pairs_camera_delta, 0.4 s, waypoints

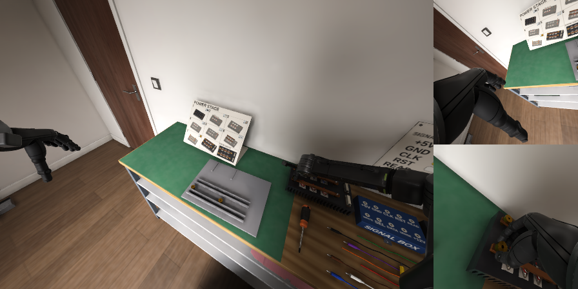R 387 157 707, 0 76 65, 61 -51 60, 12, tips 12 25 104, 21 51 105, 5 49 105, -9 36 47, -19 35 42. L -377 40 352, 0 76 65, 13 64 -75, 81, tips 13 10 103, 18 -89 104, 3 -90 105, -11 -90 102, -24 -88 86. Base. Camera 664, 0 -76 -65

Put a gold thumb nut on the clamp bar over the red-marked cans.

R: position x=-1 y=+1 z=+0 rotation rx=-0.4 ry=+41.2 rz=+34.5 grip=-12 thumb thumb_x=+3 thumb_y=+11 thumb_z=-3 index index_x=-2 index_y=-6 index_z=-3 middle middle_x=+0 middle_y=-9 middle_z=-5 ring ring_x=+0 ring_y=+0 ring_z=+0 little little_x=+0 little_y=+0 little_z=+0 | L: position x=-1 y=+0 z=+0 rotation rx=+0.0 ry=+0.0 rz=+0.0 | base forward=+0 left=+0 turn_left=+0.0
